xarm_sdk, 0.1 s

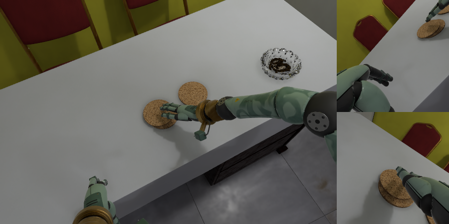R 517 -48 787, -7 31 -95, 97 23 0, 25, tips 47 87 62, 22 120 81, 3 129 86. L 388 197 886, 0 0 -100, -100 0 0, 81, tips 13 10 103, 18 -89 104, 3 -90 105. Camera 245 88 1420, 47 -18 -87, -46 -89 -6
right.set_servo_cartesian([516.7, -47.8, 787.4, -180.0, -18.8, 103.2])
right.set_gripper_position(260)
right.move_thumb(46.9, 87.2, 61.9)
right.move_index(22.4, 120.4, 81.2)
right.move_middle(3.4, 128.6, 85.9)
left.set_servo_cartesian([388.4, 197.1, 886.4, 179.9, 0.0, -90.1])
left.set_gripper_position(850)
left.move_thumb(12.7, 10.3, 103.3)
left.move_index(17.8, -89.0, 104.3)
left.move_middle(3.5, -89.5, 105.3)

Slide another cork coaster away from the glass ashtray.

right.set_servo_cartesian([515.8, -47.2, 764.7, -180.0, -18.9, 103.1])
right.set_gripper_position(257)
right.move_thumb(47.0, 87.2, 62.0)
right.move_index(22.1, 120.3, 81.1)
right.move_middle(3.5, 128.7, 85.7)
left.set_servo_cartesian([388.4, 197.1, 886.3, 179.8, 0.1, -90.0])
